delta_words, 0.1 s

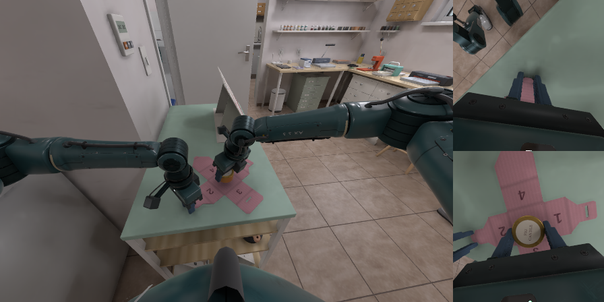R -3 394 363, -21 95 22, 73 0 69, 58. L -118 426 256, 0 100 0, -70 -1 71, 22. Base. Head 0 39. Camera 439, 0 63 78, 100 0 0

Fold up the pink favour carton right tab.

R up 1 close 8 L right 7 down 3 near 1 tipaway 0 close 6 B500500500 E500500
